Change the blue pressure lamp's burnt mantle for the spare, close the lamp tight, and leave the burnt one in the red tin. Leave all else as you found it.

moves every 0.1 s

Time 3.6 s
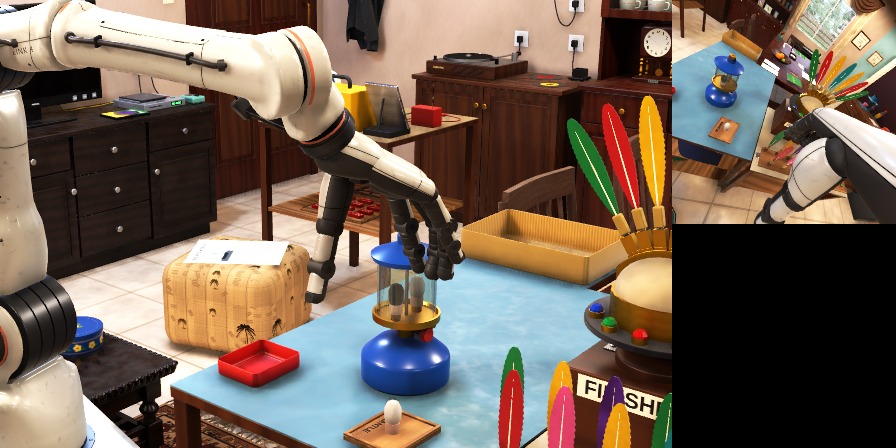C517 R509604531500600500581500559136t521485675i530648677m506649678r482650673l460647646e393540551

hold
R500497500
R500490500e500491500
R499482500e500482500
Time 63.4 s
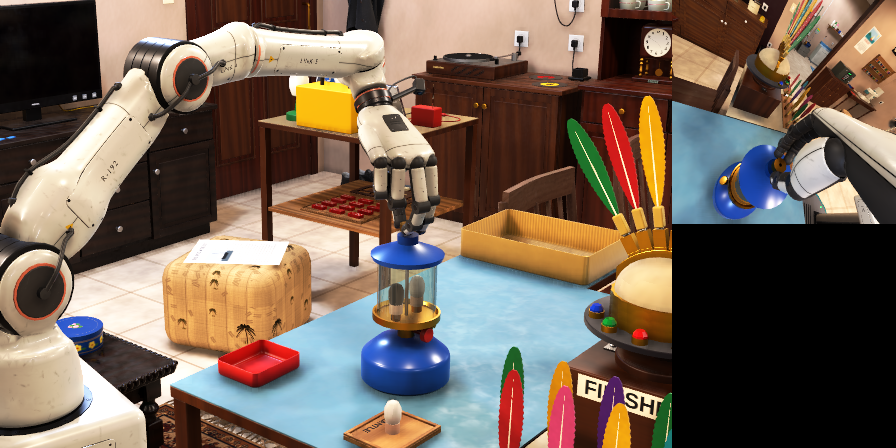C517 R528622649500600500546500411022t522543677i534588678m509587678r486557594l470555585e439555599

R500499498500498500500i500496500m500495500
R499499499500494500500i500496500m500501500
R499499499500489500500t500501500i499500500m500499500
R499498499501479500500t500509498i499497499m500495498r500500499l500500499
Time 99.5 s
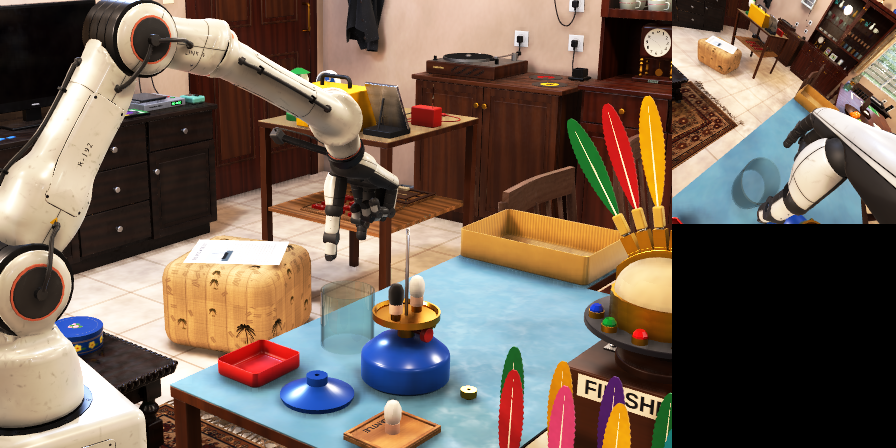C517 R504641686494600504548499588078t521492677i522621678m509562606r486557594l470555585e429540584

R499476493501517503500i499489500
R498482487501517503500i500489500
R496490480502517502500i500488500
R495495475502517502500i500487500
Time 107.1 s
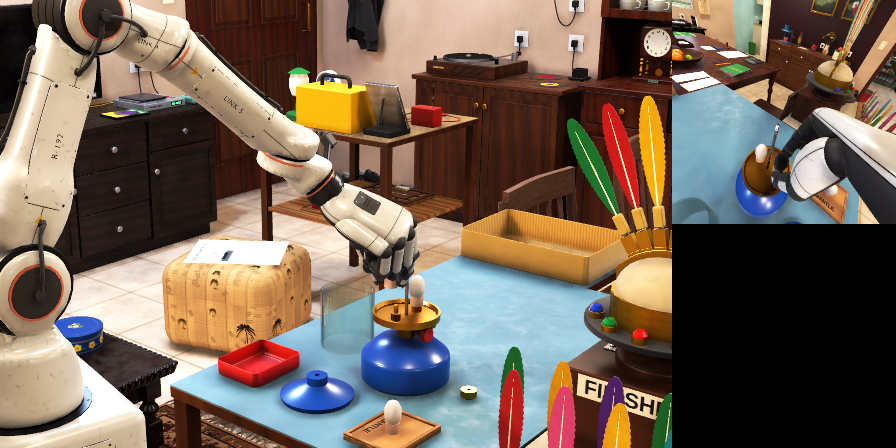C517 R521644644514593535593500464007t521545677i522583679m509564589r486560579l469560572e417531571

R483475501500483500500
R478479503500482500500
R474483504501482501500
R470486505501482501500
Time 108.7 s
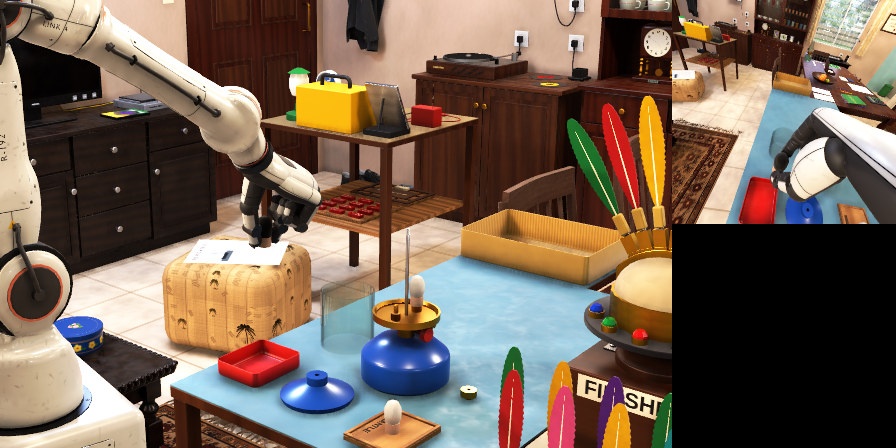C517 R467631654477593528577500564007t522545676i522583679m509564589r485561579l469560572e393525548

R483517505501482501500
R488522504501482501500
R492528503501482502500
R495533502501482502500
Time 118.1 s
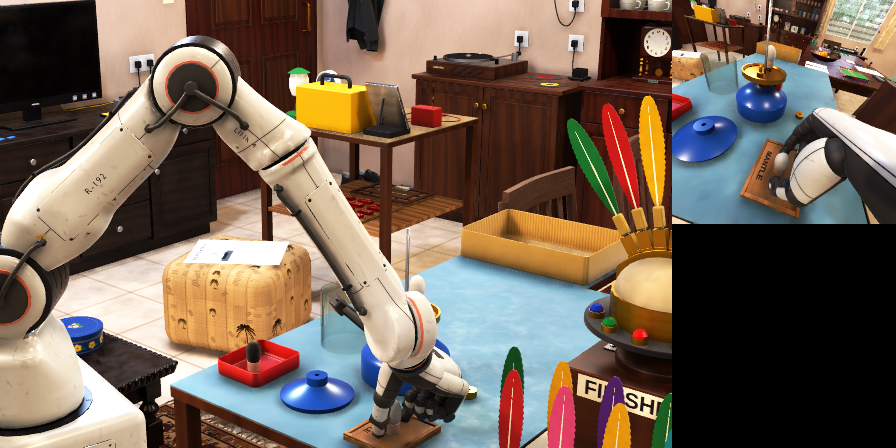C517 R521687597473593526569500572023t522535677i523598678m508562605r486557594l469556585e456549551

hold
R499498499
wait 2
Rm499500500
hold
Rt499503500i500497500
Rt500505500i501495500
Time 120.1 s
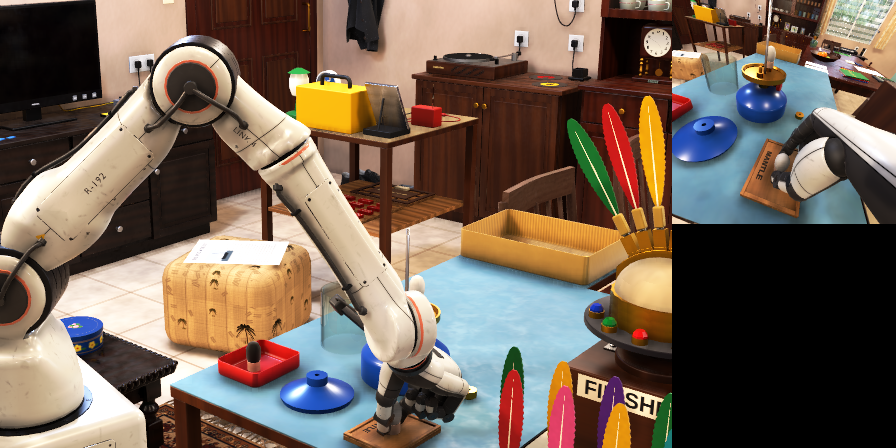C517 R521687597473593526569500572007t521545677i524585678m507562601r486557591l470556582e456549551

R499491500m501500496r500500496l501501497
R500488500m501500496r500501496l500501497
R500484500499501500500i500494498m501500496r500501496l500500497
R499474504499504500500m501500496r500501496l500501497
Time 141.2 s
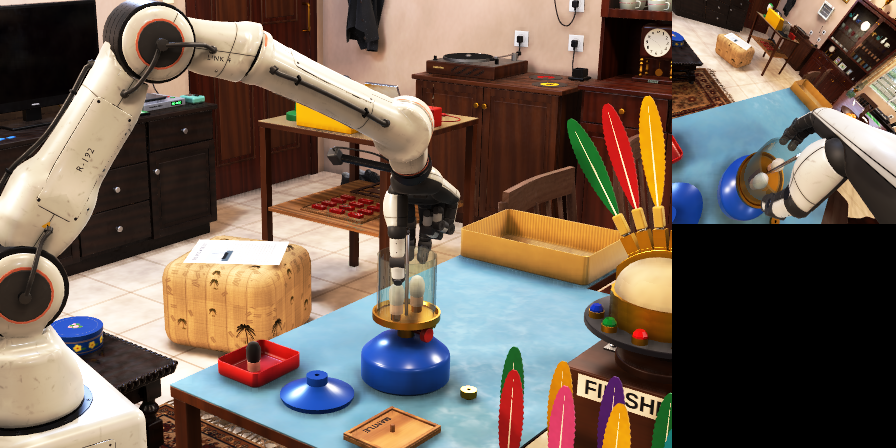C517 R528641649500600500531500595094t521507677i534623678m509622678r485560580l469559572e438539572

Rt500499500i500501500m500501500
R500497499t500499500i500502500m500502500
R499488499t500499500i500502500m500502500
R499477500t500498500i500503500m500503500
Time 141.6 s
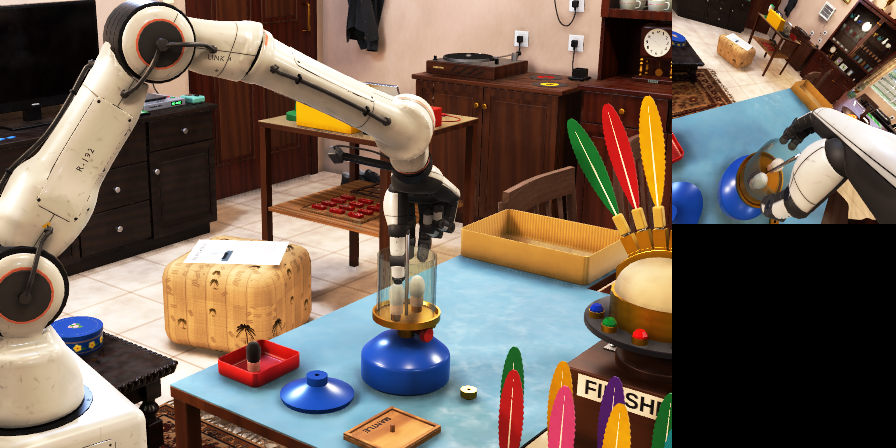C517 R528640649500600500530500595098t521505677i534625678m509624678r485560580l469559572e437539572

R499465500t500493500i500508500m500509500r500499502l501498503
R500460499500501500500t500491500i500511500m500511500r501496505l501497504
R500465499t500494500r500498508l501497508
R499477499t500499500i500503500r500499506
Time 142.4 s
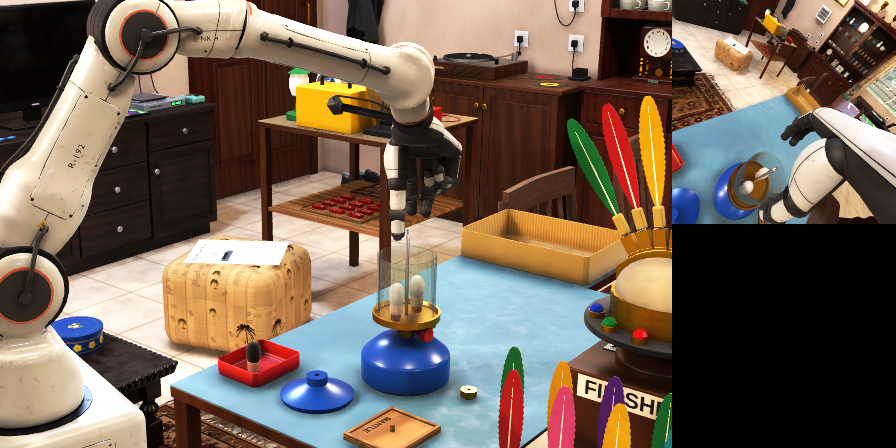C517 R528621650500600500531500595118t521496677i534636678m509636678r486557591l470555583e433536570

R498498499t500503500i500497500m500497500r500500503l500500502
R495493499500499500500t500509500i500491500m500491500l501500501
R490488498500498500500t500512500i500488500m500488500
R479494497500497500500t500512500i500488500m500488500
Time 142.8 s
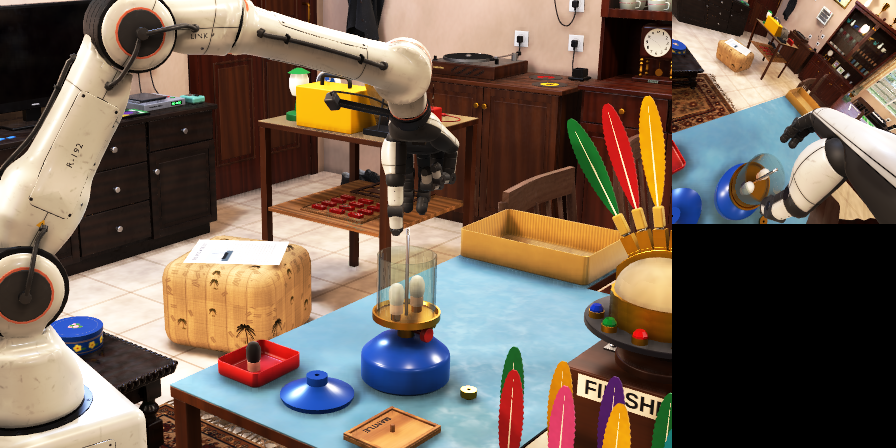C517 R526618649500600501530500595101t521505677i534627678m509627678r486557594l470555585e432535569

R468505495500497500500t500511500i500488500m500488500
R460514495500497500500t500511500i500488500m500488500
R456519494500496500500t500510500i500488500m500488500
R456523492499496500500t500510500i500488500m500488500
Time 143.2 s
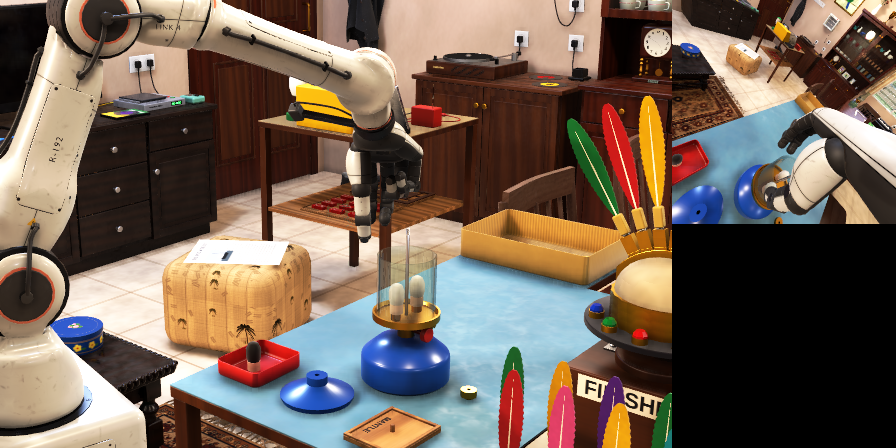C517 R510624647501600501525499597070t521519677i534611678m509611678r486557594l470555585e421530565

R458525489499496501500t500509500i500495500m500495500
R465529482500496501500t500508500i500495500m500495500
R472532476500496501500t500501500m500498500l500500499
R480536472500496501500t500499500i500498500l500501500
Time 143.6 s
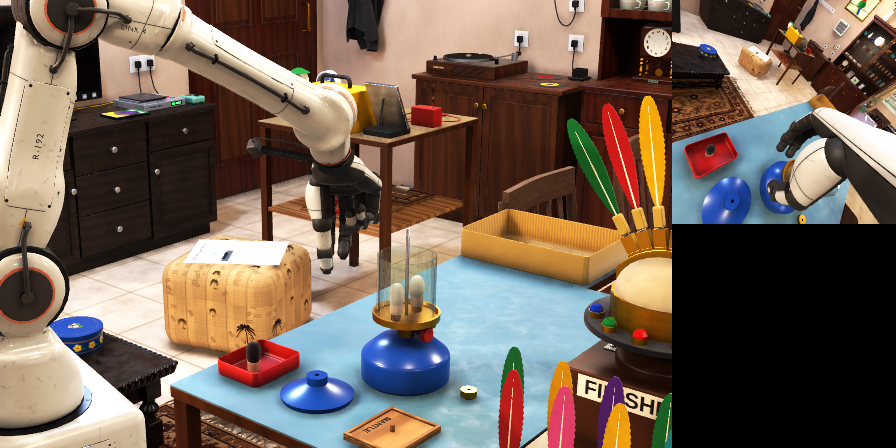C517 R496635642501600500520500598054t521529677i534603678m509604678r486557594l470555585e413527560

R487539472500496501500t500501500i500499500m500499500
R492543477500496501500t501508499i499497499m500497499r500500498l500500499
R495546485499497500500t500502500i500499500m500499500r499500500l501500500
R497546493499497500500t500503500i500499500m500499500r499500500
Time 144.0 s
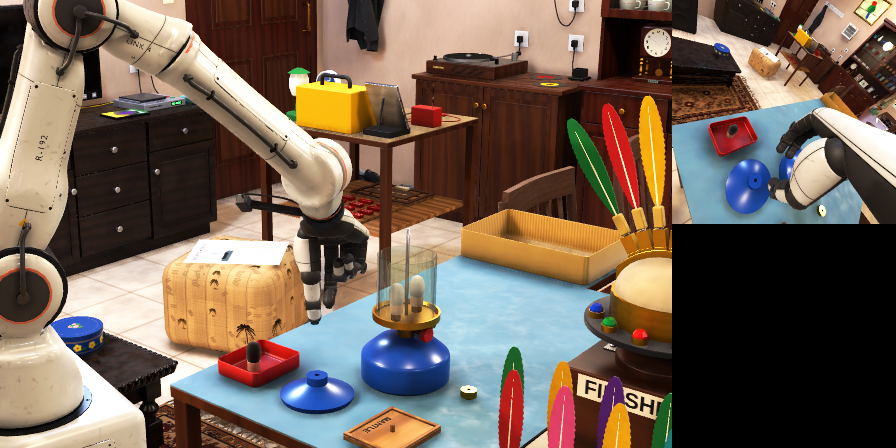C517 R491655631500600500514500599047t522532676i533600678m509601677r486557593l470556584e418529561

R498542497500497500500t500499500i500502500m500501500r500500501
R499532499500497500500t500499500i500501500m500501500
R500520499
R500509500
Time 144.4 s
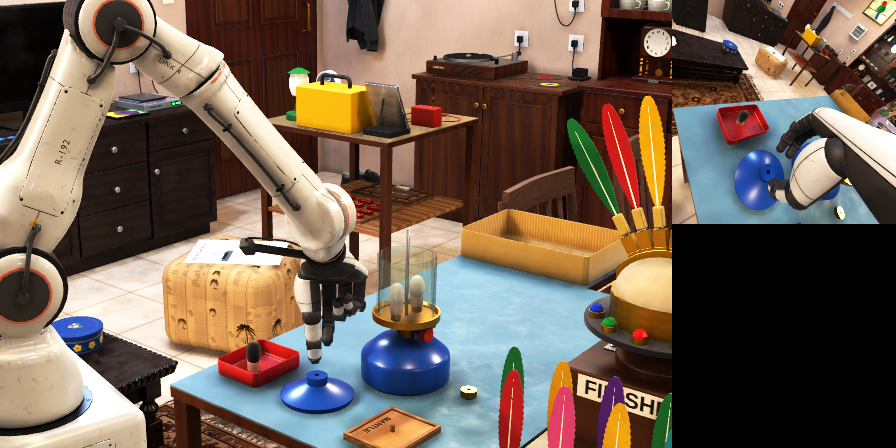C517 R490671630500600500510500600050t521531676i534602678m509602678r486557594l470556585e428533566

hold
hold
hold
hold
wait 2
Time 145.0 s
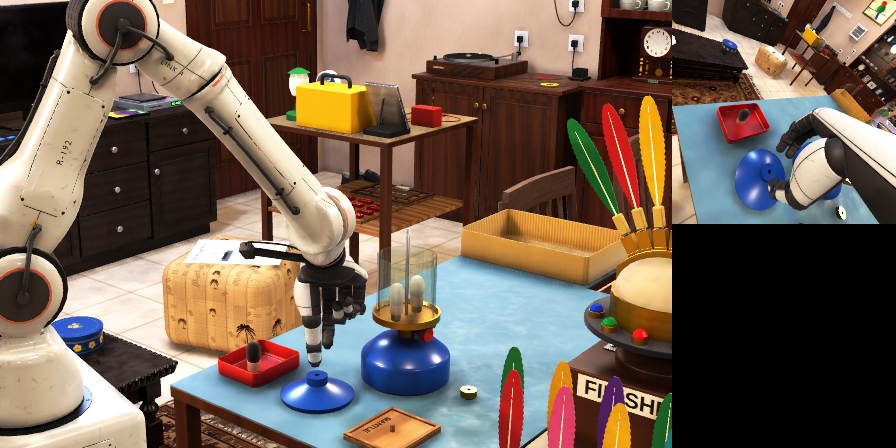C517 R490671630500600500510500600050t521531676i534602678m509602678r486557594l470556585e428533566

R500505499
R500512499
R499519499
R499521499
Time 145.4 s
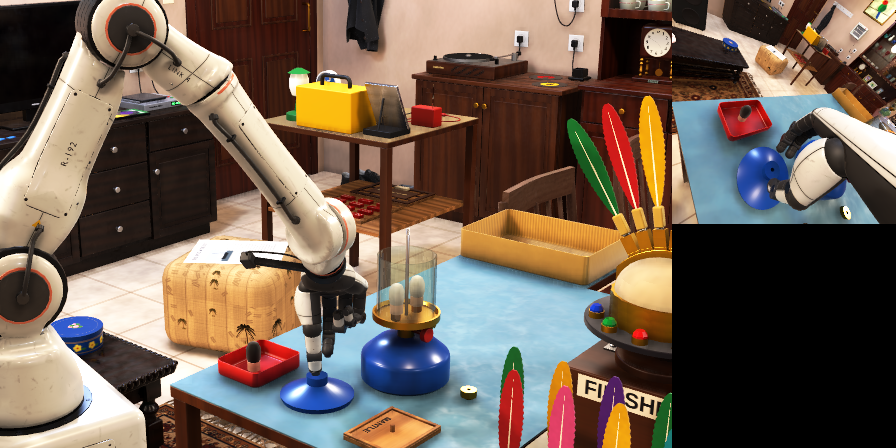C517 R490676630500600500510500600050t521531676i534602678m509602678r486557594l470556585e431535567

R499518499
R500512499
R500505499
hold
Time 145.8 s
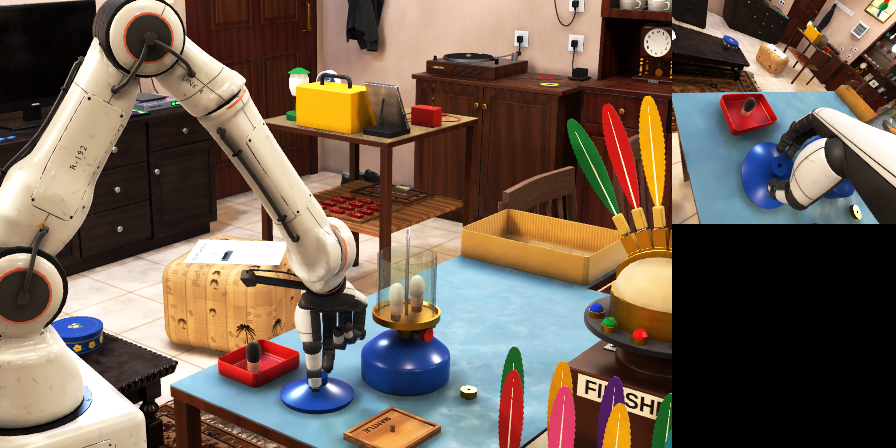C517 R491682630500600500510500600050t521531676i534602678m509602678r486557594l470556585e435537569

hold
Rt500502500i500498500m500498500
Rt500505500i500496500m500496500
Ri500496500m500496500
Rt500504500i500496500m500496500
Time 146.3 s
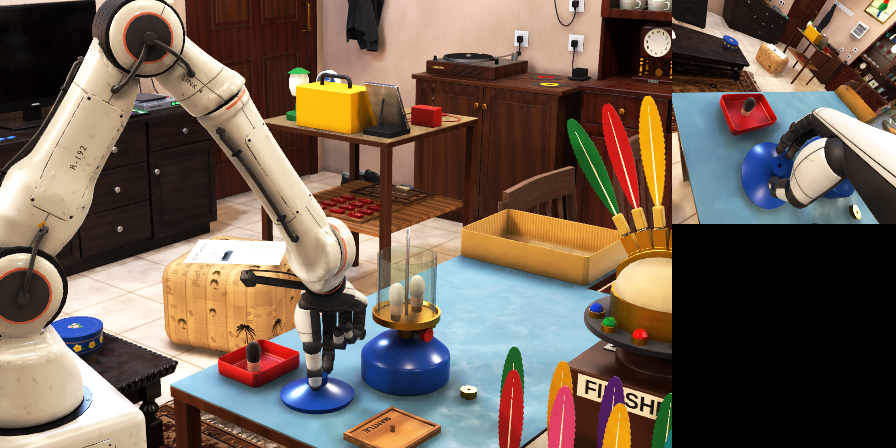C517 R490682630500600500510500600042t522535676i534598678m509599678r486557594l470556585e435537569

Rt500503500i500496500m500496500
Rt500503500i500496500m500496500
Rt500504500i500496500m500496500
Rt500504500i500496500m500496500
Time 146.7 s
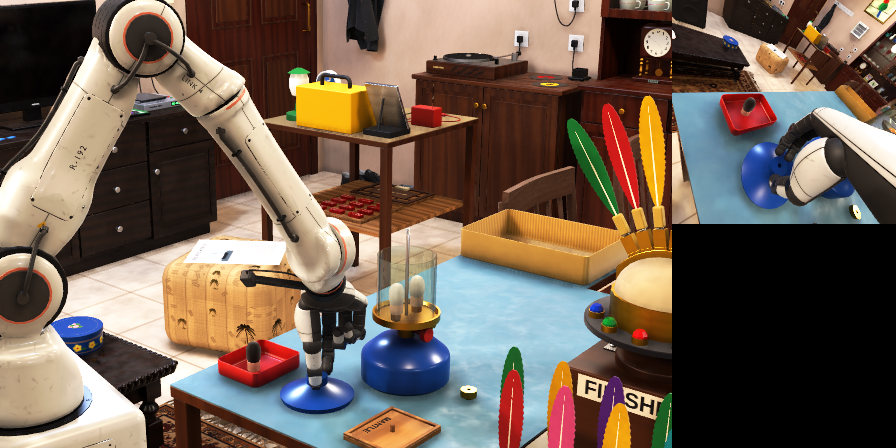C517 R490682630500600500510500600033t522539677i534593678m509594678r486557594l470556585e435537569

Rt500504500i500496500m500496500
Rt500499500i500496500m500496500
Ri500501500m500496500
Rm500496500
Rt500502500i500499500m500501500
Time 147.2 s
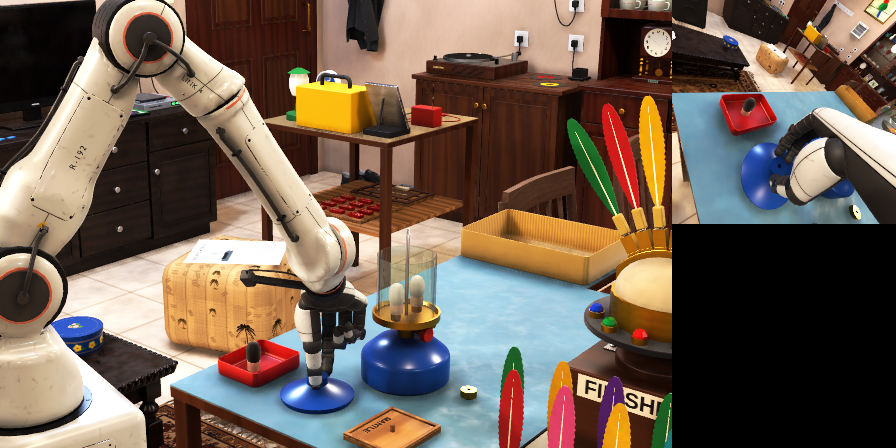C517 R491682630500600500510500600030t522538677i534592678m509588678r486557594l470556585e435537569

Rt500508498i499495499m500499499r500500498l500500499
Rt500510498i499494499m500497499r500500496l500500496
Rt500510498m500496499r500500496l501500496
R499498499t501511497i499494498m500495498r500500496l501501496
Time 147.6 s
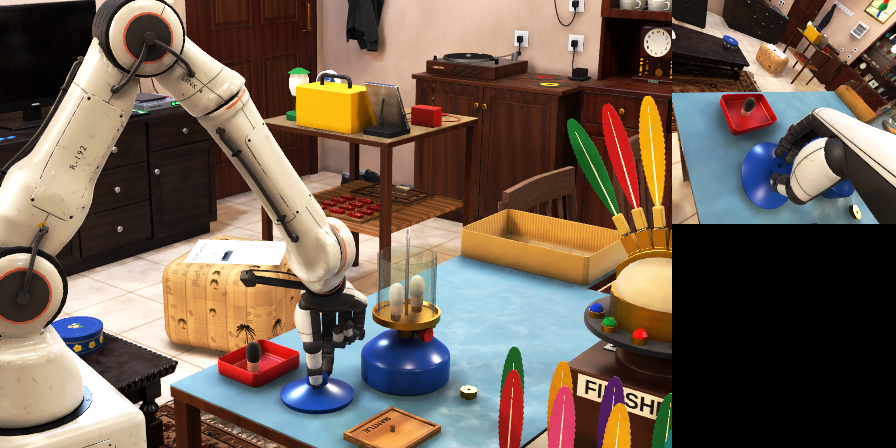C517 R490682630500600500510500600027t521541676i533590678m509588678r486557590l470556581e435537569

R499490499t501512497i499493498r500500496l501501496
R500478500m500495498r500501496
R500464500500501500500t502514497i499492498m500494498r500501496l500501497
R499453500500502500500t502515496m500494497r500501496l500501497
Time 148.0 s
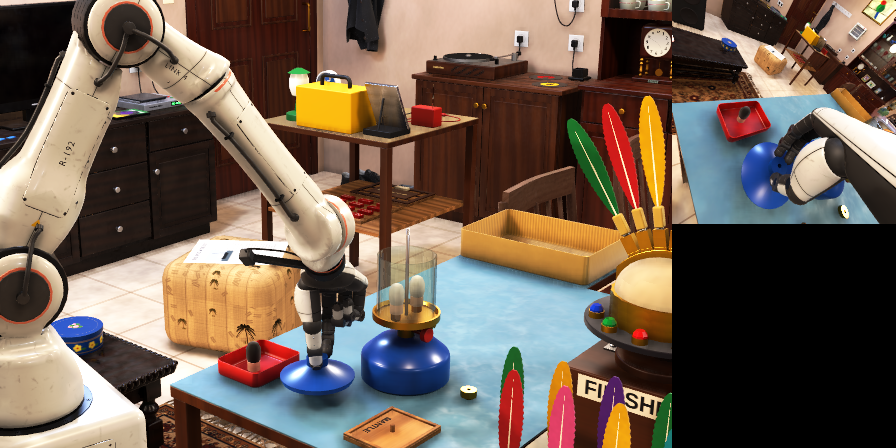C517 R490671630500600500511500599026t521541676i534590678m509588677r486558584l470558576e429534567

R499447499500503500500t502517496i499491498m500493497r500501496l500501497
R500446499500503501500t502517495l500501497
R502445501500503501500t502518495i498490497m500492497r499502498
R504446502499503500500r499502498l500501498
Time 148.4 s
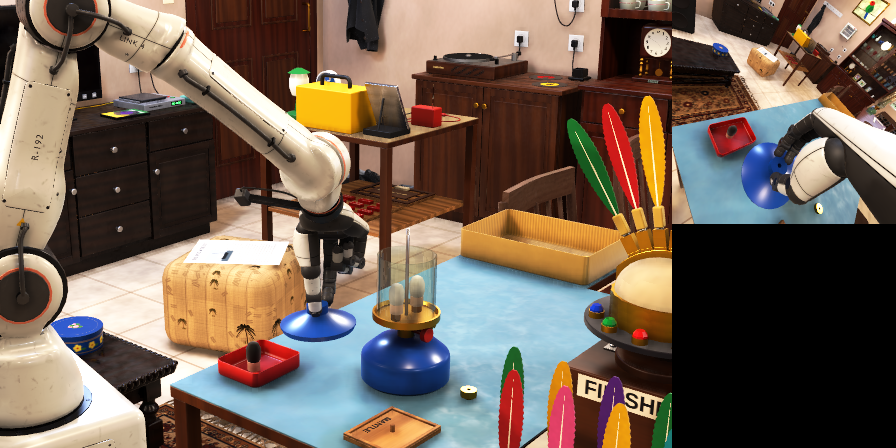C517 R491647630501600501516499599025t521542676i534590678m509587677r486559581l469559573e415528560

R508446504499503500500
R513448506500503501500
R520450509500503501500m499492497r500502499
R525453511500503501500
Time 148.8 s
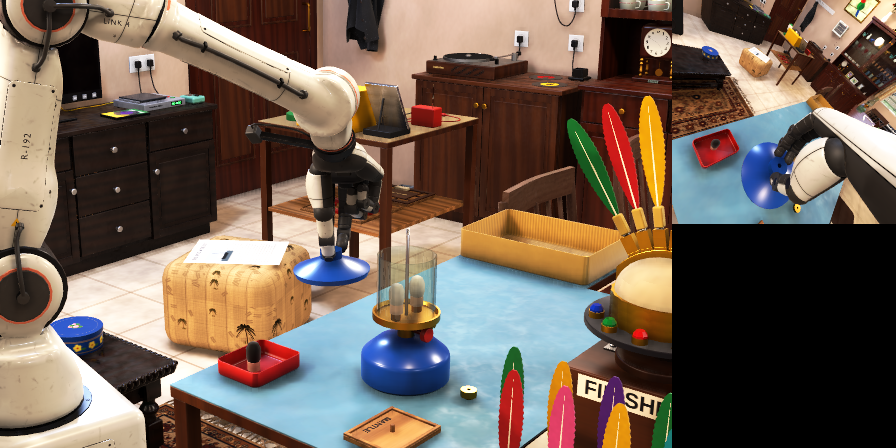C517 R496628633501600500519500598025t521542676i534590678m509587677r486560579l469559572e409526557

R529457514500503501500
R534461516500503500500
R537466518500503500500
R539471519500503499500
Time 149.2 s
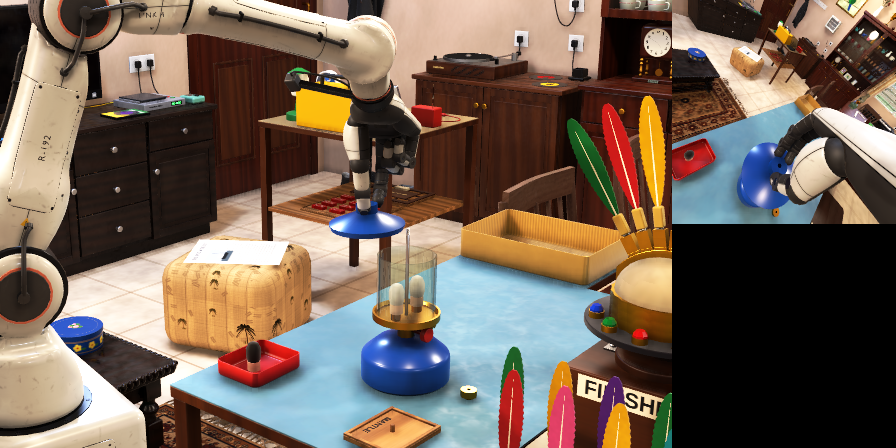C517 R513609641499600499524501597025t521542676i534590678m508587677r486561579l469559572e418529562

R539479519500504499500
R537488518501504499500
R528504514501504499500
R516518508501503499500
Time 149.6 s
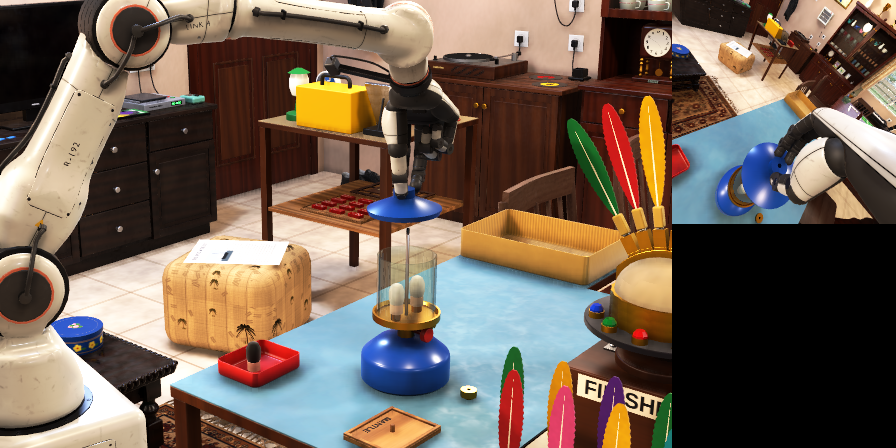C517 R527607649499600499530501595025t521542676i534590678m508587677r486561579l469559572e431535569

R506521503
R501515500501501498500
R499508499
hold
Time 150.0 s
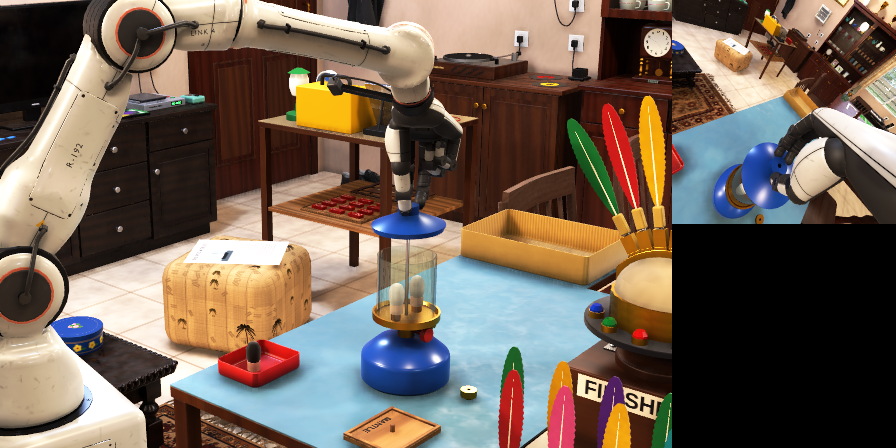C517 R528613649500600500531500595025t521542676i534590678m508587677r486561579l469559572e432536569

hold
R499499499
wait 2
R499499499
R499500499
R499501499
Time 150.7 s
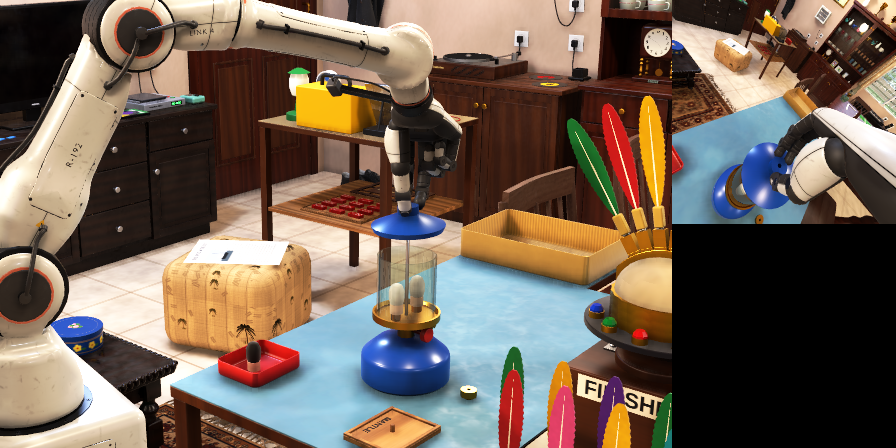C517 R528613649500600500531500595025t521542676i534590678m508587677r486561579l469559572e432536569

R500502499
R500502499
R499503499
R499503499
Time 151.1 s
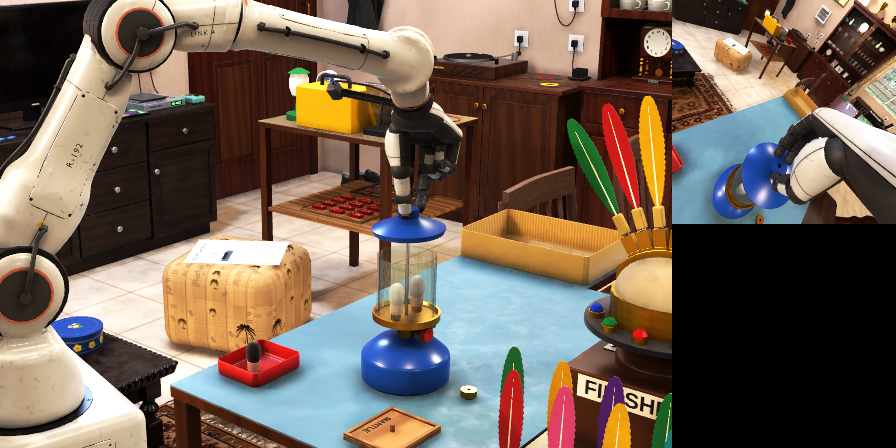C517 R528615649500600500531500595025t521542676i534590678m508587677r486561579l469559572e432536569

R499502499
R499501499
hold
hold
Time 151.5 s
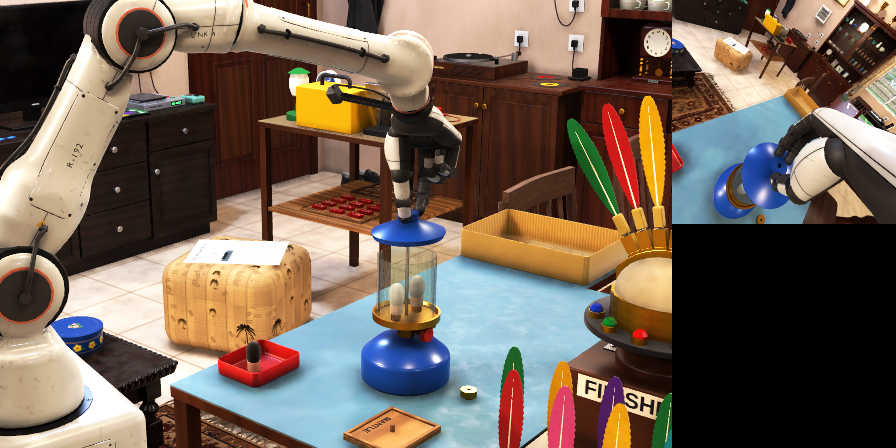C517 R528616649500600500531500595025t521542676i534590678m508587677r486561579l469559572e432536569

hold
R499508499
R499516499
R499519499
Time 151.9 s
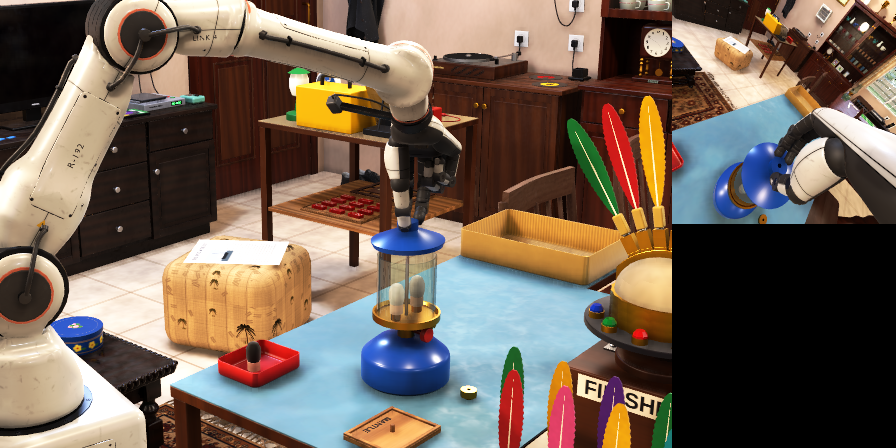C517 R528621649500600500531500595025t521542676i534590678m508587677r486561579l469559572e433536570

R499515499
R499511499i499489497m500493498
R499508499
R500504499
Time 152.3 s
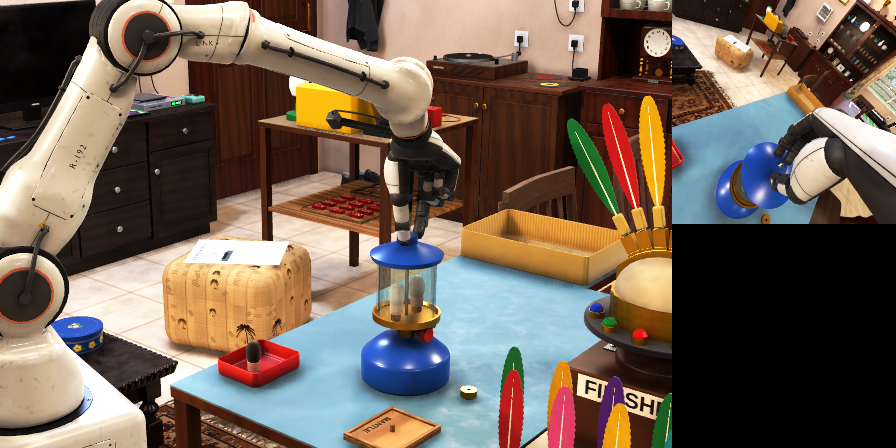C517 R528626649500600500531500595025t521542676i534589678m508587677r486561579l469559572e434537570

hold
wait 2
R499500499500499500500t501509498i499494499m500497499
Rt501500500i500499500m500499500
Rt500499500i500501500m500501500
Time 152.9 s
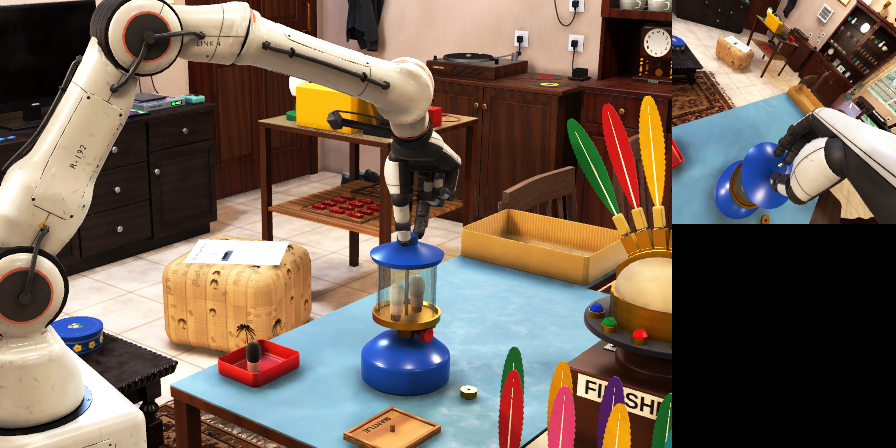C517 R528626649500600500531500595026t522541676i535590678m508587678r486561579l469559572e434537570

R499498500500499500500t500499500i500502500m500502500
R499490500t500499500i500502500m500503500
R500480499500501500500t500498500i500503500m500503500
R502474496500502500500t500493500i499508500m500510500r500498505l501498505
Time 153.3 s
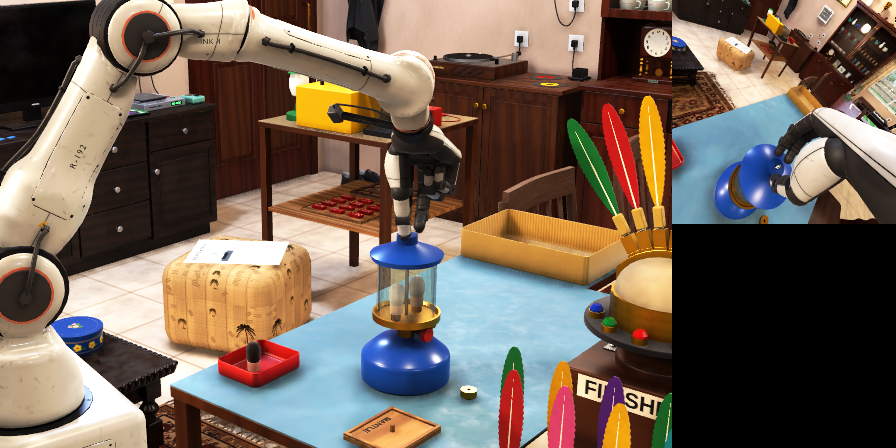C517 R529622649500600500530500595031t522539676i535593678m508590678r486561579l469559572e434536570

R506476493500503500500t500495500l500498504
R516488486500503500500r500497509l501497508
R525502479500503500500r500499506l500499505
R533514473500503501500r500500505l500500504
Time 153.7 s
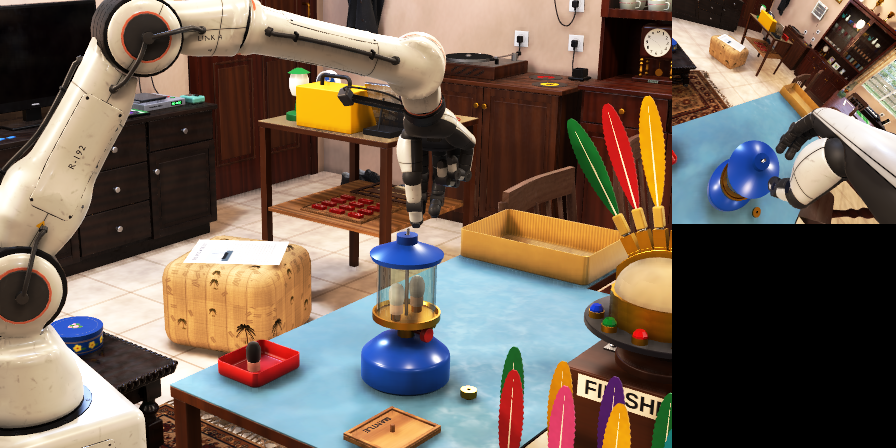C517 R535617644500600500535500594044t521534676i534600679m508599678r486558588l469556580e436537569

R535519470500504500500r500500503l501500502
R532526472500504500500r500500503l501500502
R528532476500504499500l501500502
R519541484500504499500r500499502l500500502
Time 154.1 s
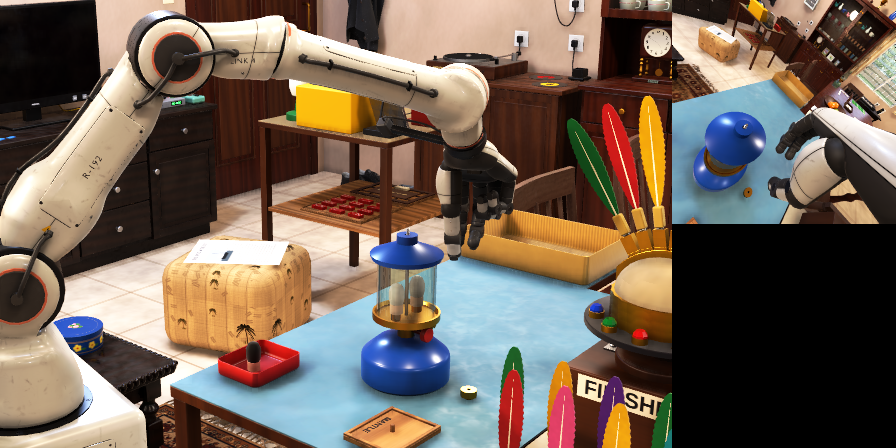C517 R550629632499600500540500592044t521534676i534600679m508599678r486558592l470556583e446544567

R508546491500504499500
R502551496500504499500r500499501l501499501
R499550499500503499500l501499501
R498552500500503499500
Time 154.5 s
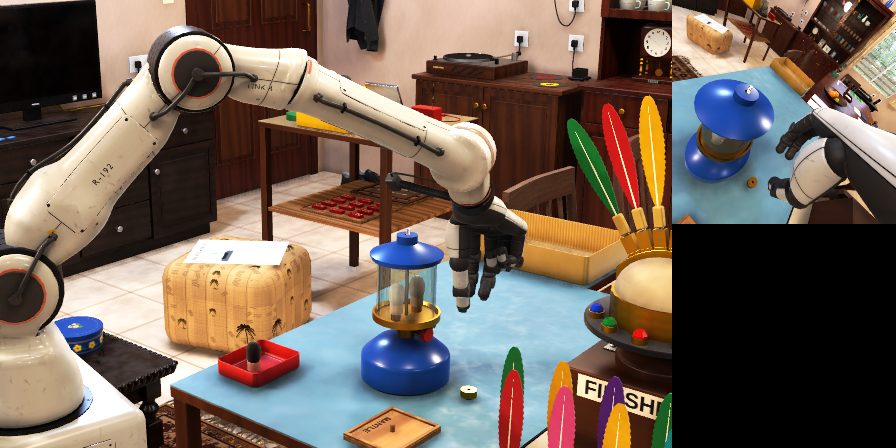C517 R553650630499600500545501589044t521534676i534600679m508599678r486557594l470555584e452549568

R498550500500504499500
R498548500500504499500
R498544500500503499500
R498533500500502499500
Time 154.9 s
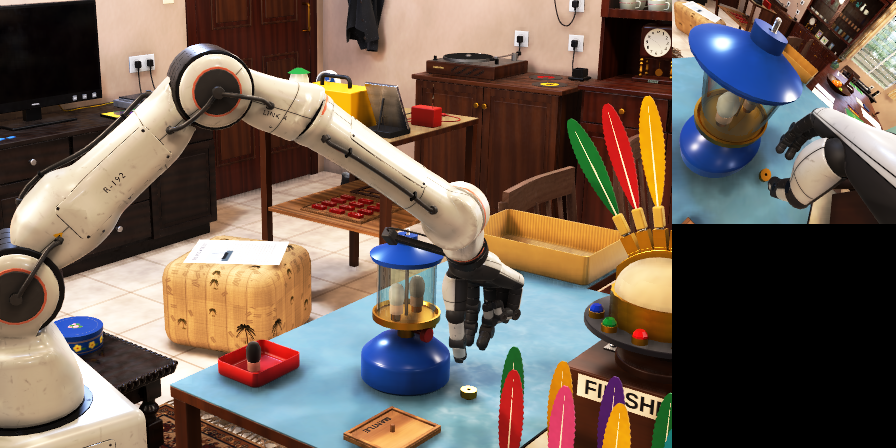C517 R553672630499600500549501587044t521534676i534600679m508599678r486557594l470555585e458555571

R498521500
R498509500500501499500
R498503500
hold
